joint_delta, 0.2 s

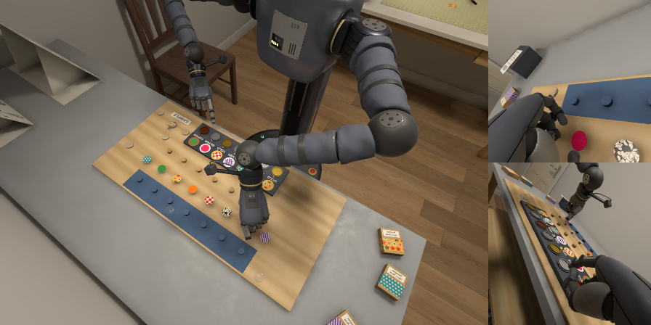R joints 58 77 -97 138 19 -19 43, 364 -141 857, 20 27 -94, 56 75 34, 0, tips 33 78 94, 29 110 121, 5 41 64, -10 37 58, -22 37 55. L joints 95 39 -117 99 54 -80 117, 583 253 856, 0 1 -100, -68 -73 -1, 24, tips 16 -20 107, 16 -74 108, 6 -44 74, -10 -40 66, -21 -39 59. Torso joints 666. Base. Camera 785 420 1582, -41 -36 -84, -67 74 1

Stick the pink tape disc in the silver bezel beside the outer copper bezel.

R496499502499494500503500t500500500i500500500m500500501r500500501l501500501 L500500500500500500500501t500500500i500500500m500500500r500500500l500500500 B500500500
